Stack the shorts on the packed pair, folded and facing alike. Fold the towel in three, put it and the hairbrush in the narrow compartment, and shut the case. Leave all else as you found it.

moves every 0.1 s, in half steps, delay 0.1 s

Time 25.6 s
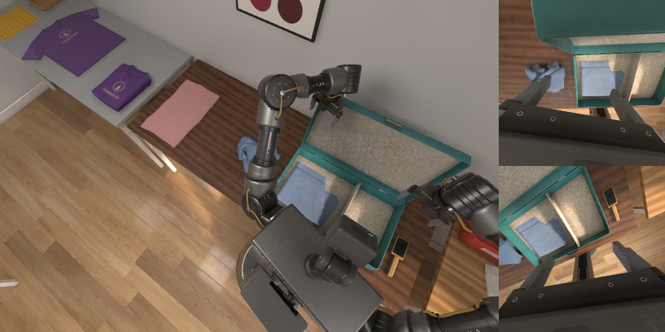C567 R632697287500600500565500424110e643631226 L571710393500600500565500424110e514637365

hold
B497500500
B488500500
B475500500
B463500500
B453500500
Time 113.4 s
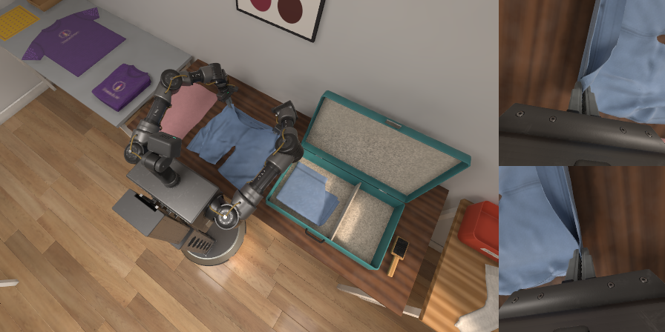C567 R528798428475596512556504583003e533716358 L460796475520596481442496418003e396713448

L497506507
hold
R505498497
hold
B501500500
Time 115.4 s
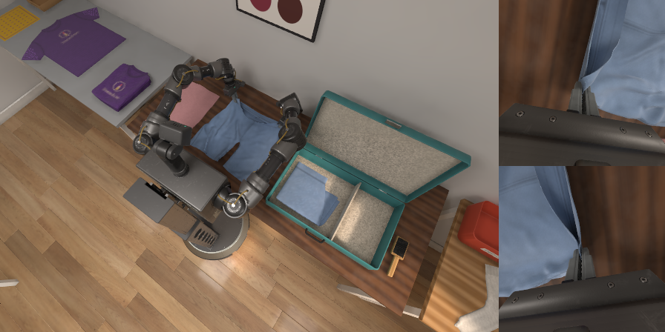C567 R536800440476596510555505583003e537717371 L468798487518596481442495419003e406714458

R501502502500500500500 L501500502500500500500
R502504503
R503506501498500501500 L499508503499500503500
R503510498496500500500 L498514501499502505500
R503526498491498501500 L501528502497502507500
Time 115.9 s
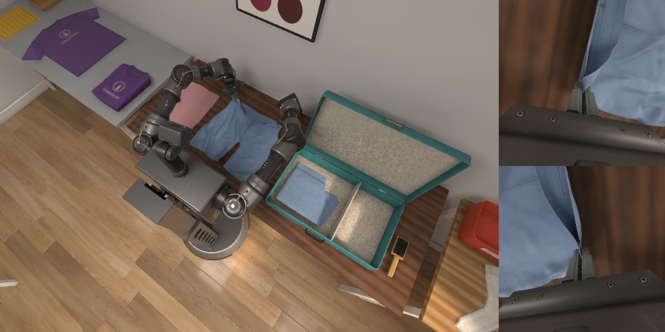C567 R535800440475596510555506583003e537718372 L467798487518596480442494419003e408715457

R505538501489498502500 L501542506495502510500
R505546504487498501500 L502550508493502511500
R505544504487498501500 L504550507496504512500
R503538501488498500500 L502540503496502509500
R503526501493498500500 L499528503498502508500
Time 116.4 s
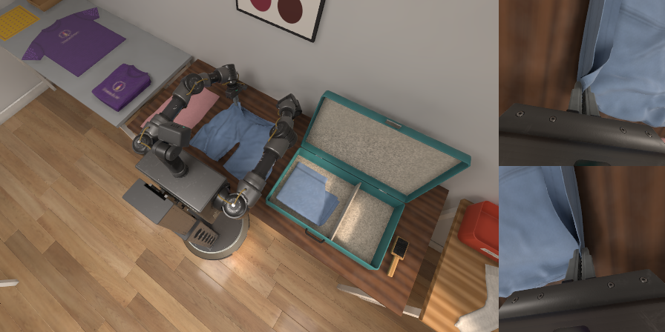C567 R536810440473596500554515583003e525728381 L468809488509596475441485421004e422727452

R503512501 L499514503
R503506498
L498502501
hold
R502502499497500499500
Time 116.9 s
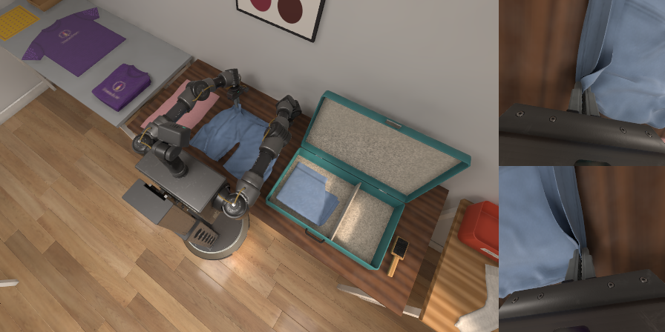C567 R536812441473596498553516583003e523731383 L469811488507596474441483421004e424730450

hold
R501500497
B501500500
B508500500
B520500500
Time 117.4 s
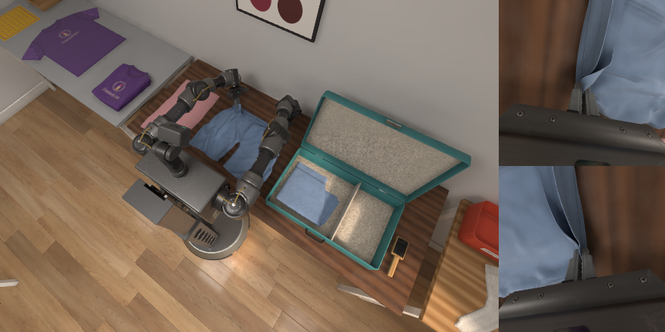C567 R536812441473596498553517583003e523731384 L469811488507596474441483421004e425730451

B530500500
B529500500
L500504504498500501500 B517500500
hold
hold
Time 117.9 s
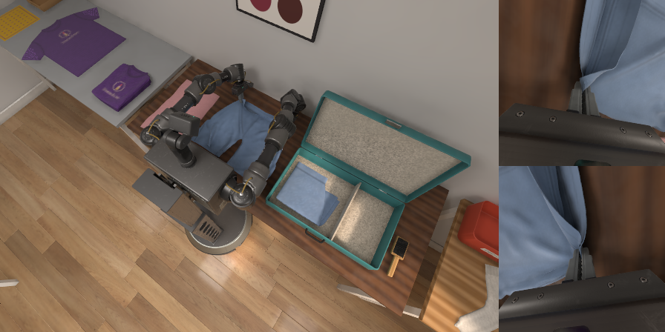C567 R544814452472596496553519583003e529730393 L476813499507596473441482421004e430729460

hold
R495496489
hold
L503514510
hold
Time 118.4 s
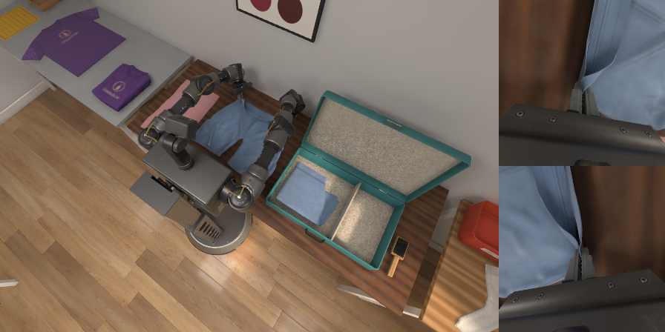C567 R543812450473596498553517583003e529731393 L475811497507596474441483421003e430730460

hold
hold
hold
R501502502500500500500 L501500502
L501500502
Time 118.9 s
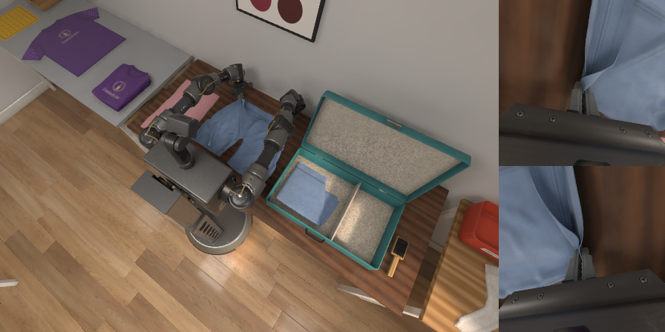C567 R543812450473596498553517583003e529731393 L475811497507596474441483421003e430730460

hold
hold
hold
hold
R501500502500500500514
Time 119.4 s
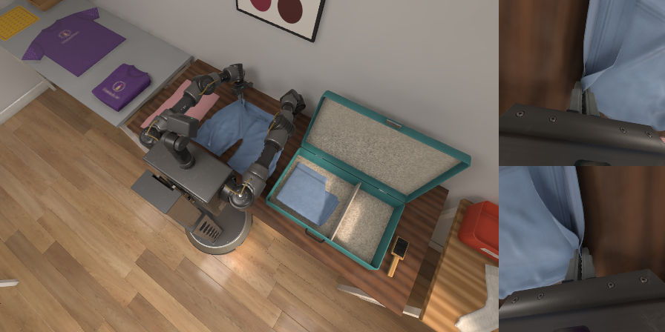C567 R543812450473596498553517583003e529731392 L475811497507596474441483421003e431730460

R501498502500500500532
R501498502
R504498502
hold
R500498500
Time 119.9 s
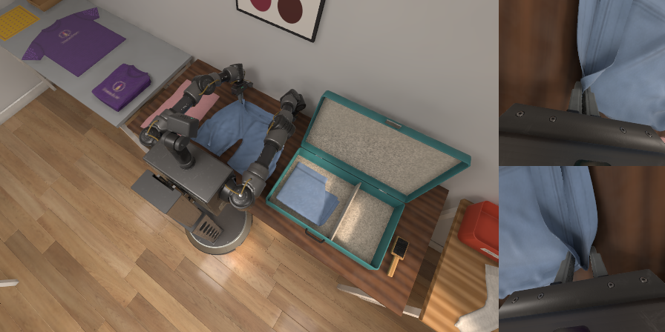C567 R543812450473596498553517583035e529731393 L475811497507596474441483421003e431730460

hold
hold
hold
R501488502502500496500
R501474502506502491504
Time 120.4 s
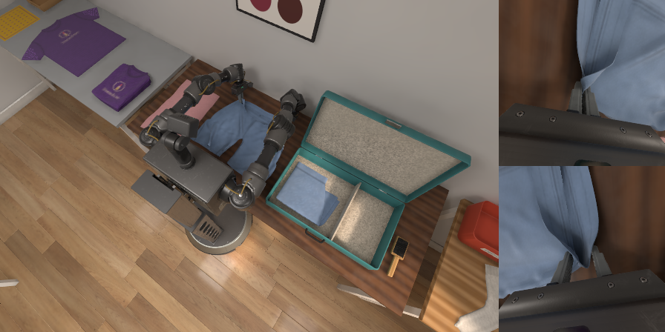C567 R543812451473596498553517583035e529730393 L475811497507596474441483421003e431730460

R503452501512504486500
R501438497515504482509
R497426495513504483500
R489424490506502487507
R481426484499500491500
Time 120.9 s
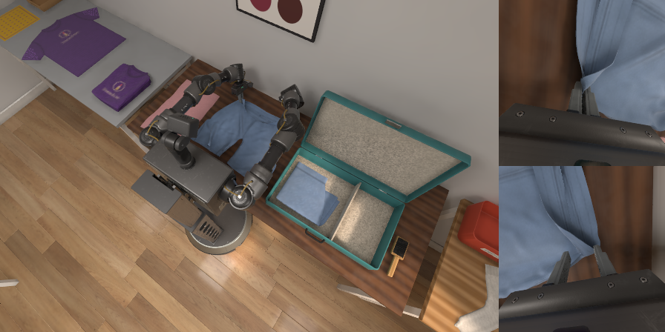C567 R543798450486599508557501582050e540715383 L475811497507596474441483421003e431730460

R469428476496500493506
R461430467496500493500
R457430463497500495503
R461444467495500496500e494444475
R471460475e488450484
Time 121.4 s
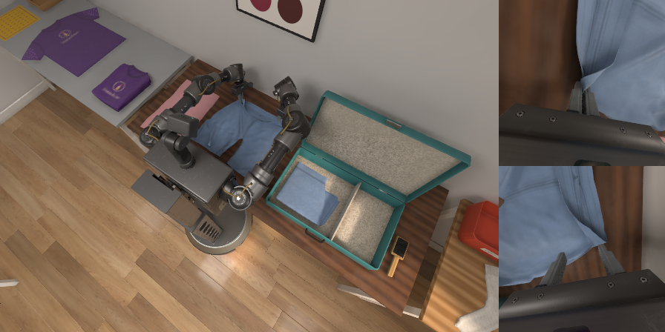C567 R536781444492599507557499582060e541703378 L475811497507596474441483421003e431730460

R483480487
hold
R499500498
hold
hold
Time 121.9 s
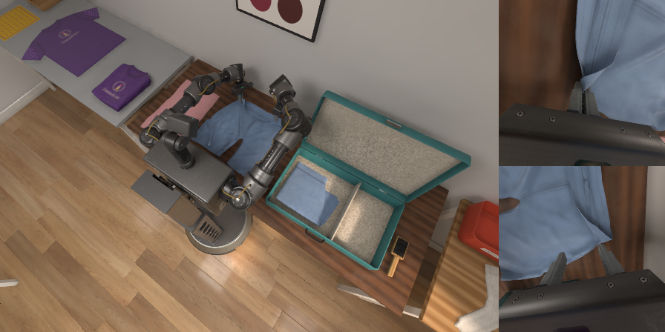C567 R532776441493600505557500582060e540697375 L475811497507596474441483421003e431730460

hold
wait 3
R500500500
hold
hold
hold
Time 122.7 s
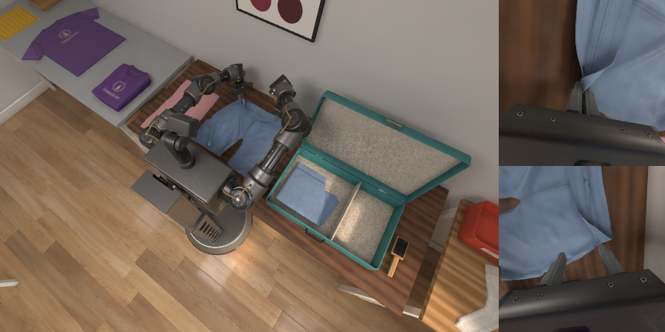C567 R532776441492600505557500582060e540697375 L475811497507596474441483421003e431730460

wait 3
R496500500500506500500
R491500501502512499500
R486500504503520501500
R483502503504524502500
R479506504507528503500
R477508505505530501500
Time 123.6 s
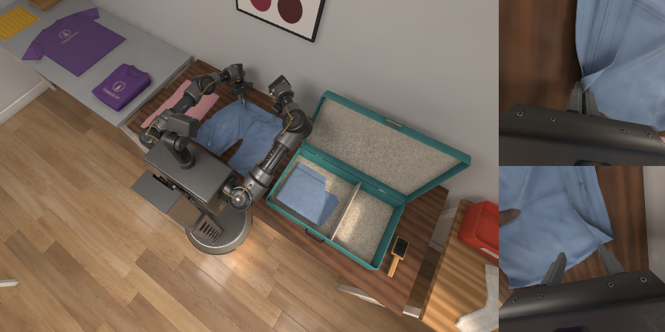C567 R529776441493599507567499574060e541698375 L475811497507596474441483421003e431730460

R475510506505532501500
R474512507507532503500
R475516508507534503500
R475518508505534504500
R474520507504532502500
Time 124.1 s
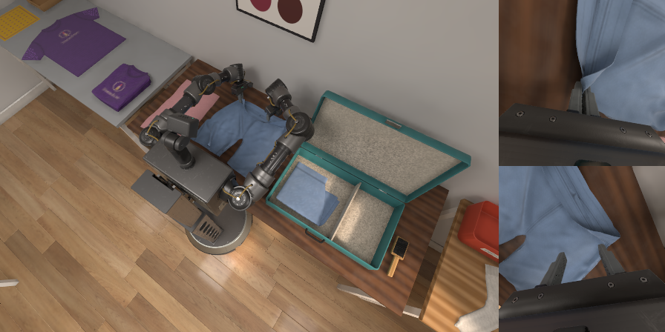C567 R523780443494599515586497550060e544703374 L475811497507596474441483421003e431730460

R472522508505532501500
R472524508507532503500
R470524509507532503500e497518511
R472528508507532503500e494516513
R468528510505532501500
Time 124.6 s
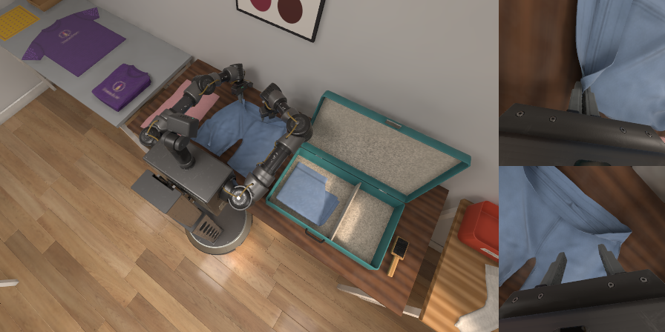C567 R516785445497598520596498527060e544707376 L475811497507596474441483421003e431730460

R470530509505532501500
R471532510507532503500
R471532510507532503500
R470534509507532503500
R468542510505532501500
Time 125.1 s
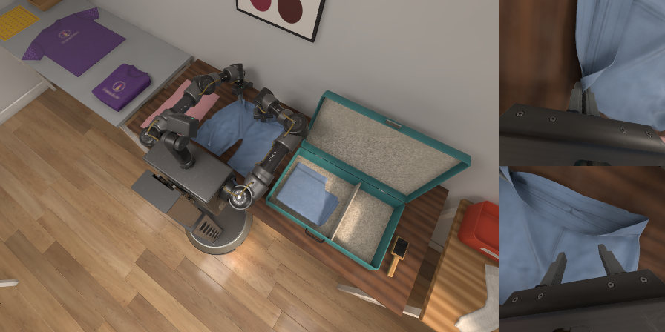C567 R508794448502597526600499495060e541714382 L475811497507596474441483421003e431730460

R467550511507530500500
R470558511508530498500
R471562510508528498500
R476556510506522499500
R481540507506516499500
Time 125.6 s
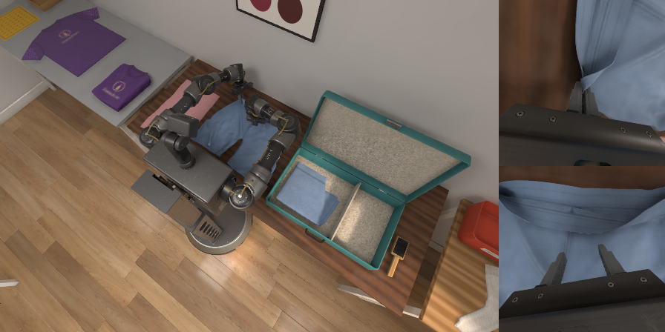C567 R501806450509595530596500472060e535723388 L475811497507596474441483421003e431730460

R490522503e486512511
hold
R500500500
hold
hold
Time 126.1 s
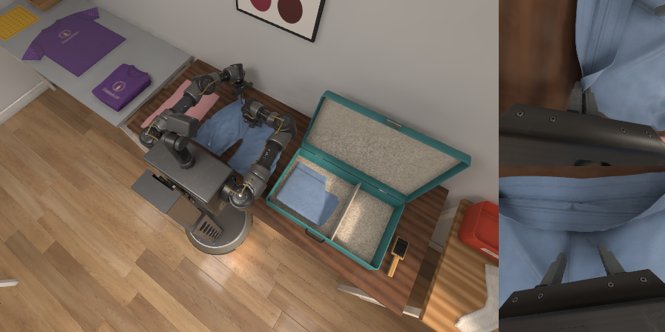C567 R499812451512594532594500465060e532726390 L475811497507596474441483421003e431730460

R505500509
R513500518
R522502529
R527502537500502500500
R530498542
R532494546
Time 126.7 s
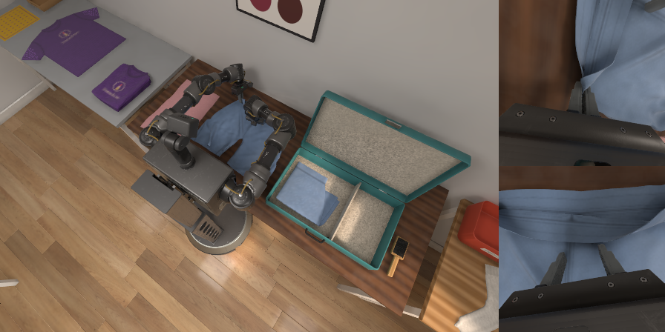C567 R502812456512594531594500465060e531727391 L475811497507596474441483421003e431730460

R534492548
R535492549
R536496551
R537500553e471504513
R536506551e462508518
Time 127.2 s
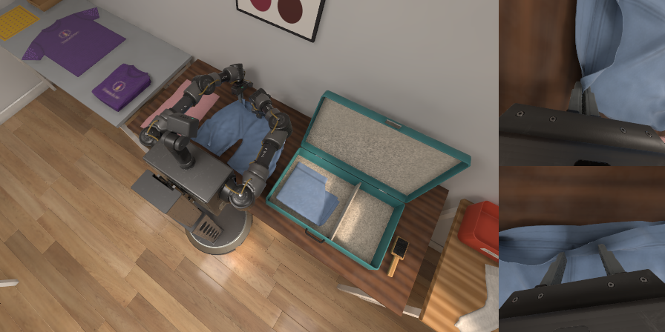C567 R511810469512594531593500464060e527728394 L475811497507596474441483421003e431730460

R535502549
R527492540
R517478525
R510458513500498500500
R505444504498496501500
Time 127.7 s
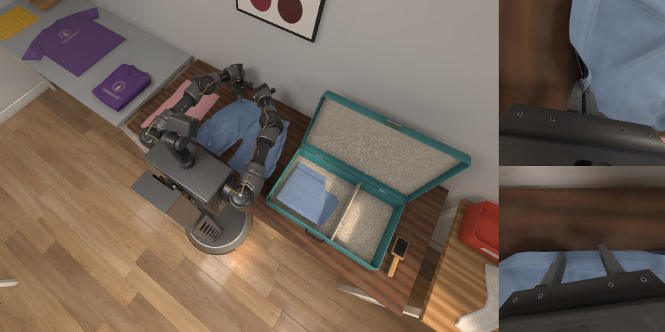C567 R518809479512594531593500464060e517730398 L475811498507596474441483421003e431730460

R500442496496492500500
R494448487494490501500
R492452479492490502500
R491454470492488502500
R488454461492488502500
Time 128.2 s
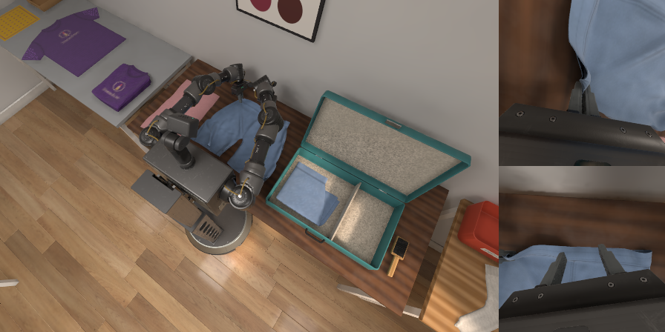C567 R518796478509596528596500470060e516722397 L475811497507596474441483421003e431730460

R485456453492488502500
R483460449492490502500e530456477
R483466449492490502500e528452473
R484474454492492502500e520456476
R486482462494494501500
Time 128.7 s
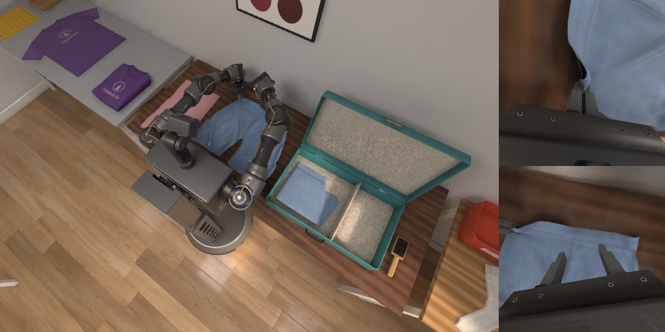C567 R515786467505597523598500480060e524711391 L475811497507596474441483421003e431730460

R491490477
hold
hold
hold
R489498490503494501500
